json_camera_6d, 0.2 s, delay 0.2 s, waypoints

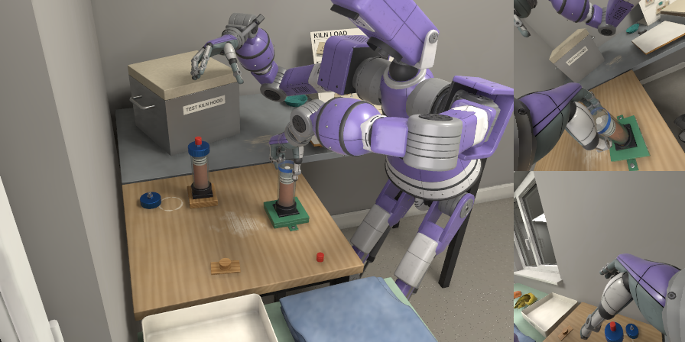R -94 -247 1252, 12 94 -33, -84 -8 -54, 96, tips 15 -12 123, 21 106 124, 4 106 125, -13 107 122. L 79 -4 1261, 0 85 52, 51 45 -73, 54, tips 15 -12 124, 23 -81 125, 6 -81 125, -10 -40 65. Base. Camera 818, 0 -85 -53
{"right": {"position": [-0.094, -0.247, 1.252], "rotation": [0.529, -0.339, -0.778, -0.840, -0.078, -0.537], "gripper": 0.096, "thumb": [0.015, -0.012, 0.123], "index": [0.021, 0.106, 0.124], "middle": [0.004, 0.106, 0.125], "ring": [-0.013, 0.107, 0.122]}, "left": {"position": [0.079, -0.004, 1.261], "rotation": [0.862, -0.267, 0.431, 0.507, 0.452, -0.734], "gripper": 0.054, "thumb": [0.015, -0.012, 0.124], "index": [0.023, -0.081, 0.125], "middle": [0.006, -0.081, 0.125], "ring": [-0.010, -0.040, 0.065]}, "base": [0.000, 0.000, 0.000]}

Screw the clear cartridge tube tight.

{"right": {"position": [-0.094, -0.247, 1.252], "rotation": [0.528, -0.336, -0.780, -0.841, -0.078, -0.536], "gripper": 0.096, "thumb": [0.015, -0.012, 0.123], "index": [0.021, 0.106, 0.124], "middle": [0.004, 0.106, 0.125], "ring": [-0.013, 0.107, 0.122]}, "left": {"position": [0.080, -0.004, 1.262], "rotation": [0.429, -0.479, 0.766, 0.903, 0.224, -0.366], "gripper": 0.054, "thumb": [0.015, -0.012, 0.124], "index": [0.023, -0.082, 0.125], "middle": [0.007, -0.081, 0.125], "ring": [-0.010, -0.040, 0.066]}, "base": [0.000, 0.000, 0.000]}
